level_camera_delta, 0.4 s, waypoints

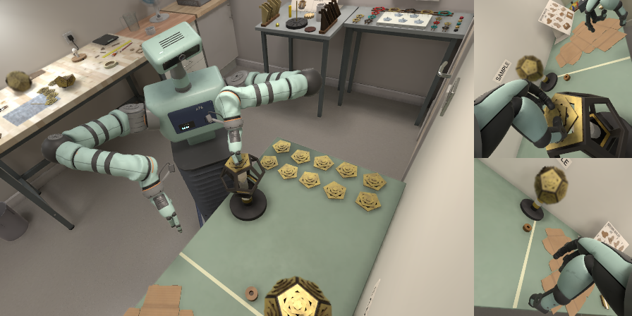R -314 714 421, 1 100 0, 47 0 -88, 47, tips 13 -1 103, 13 80 103, 5 37 63. L -104 652 593, -1 100 0, -13 0 99, 8, tips 14 -25 91, 15 -52 91, 5 -38 53. Base. Camera 927, -12 73 68, 99 16 0

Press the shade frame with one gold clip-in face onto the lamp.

R500500500500500500501t499500500i500500500m500500500 L498501500500500500492t500494498i501506497m500500501 B500500500
